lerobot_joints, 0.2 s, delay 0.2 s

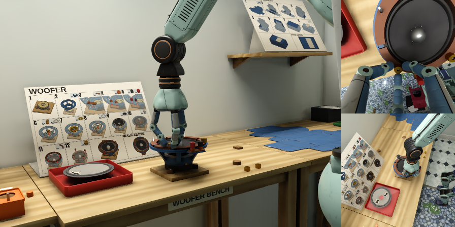R joints -25 30 107 -6 36 169, 423 205 113, 0 0 -100, -77 -64 0, 21, tips 0 -19 146, 16 9 147, -16 9 147. Torso joints 280. Base. Camera -349 746 321, 81 -57 -14, -58 -82 -3
{"j1.pos": -25.0, "j2.pos": 30.3, "j3.pos": 106.8, "j4.pos": -5.5, "j5.pos": 35.9, "j6.pos": 169.2, "grip.pos": 15, "thumb_x.pos": 0.0, "thumb_y.pos": -18.5, "thumb_z.pos": 146.5, "index_x.pos": 15.6, "index_y.pos": 9.3, "index_z.pos": 146.7, "middle_x.pos": -16.0, "middle_y.pos": 9.1, "middle_z.pos": 146.6, "t1.pos": 280.0, "forward.pos": 0.0, "left.pos": 0.0, "turn_left.pos": 0.0}

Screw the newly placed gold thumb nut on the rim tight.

{"j1.pos": -24.9, "j2.pos": 30.3, "j3.pos": 106.8, "j4.pos": -5.3, "j5.pos": 35.9, "j6.pos": 146.2, "grip.pos": 15, "thumb_x.pos": 0.0, "thumb_y.pos": -18.8, "thumb_z.pos": 146.5, "index_x.pos": 16.4, "index_y.pos": 9.6, "index_z.pos": 146.6, "middle_x.pos": -16.5, "middle_y.pos": 9.3, "middle_z.pos": 146.7, "t1.pos": 280.0, "forward.pos": -0.1, "left.pos": -0.2, "turn_left.pos": 0.0}
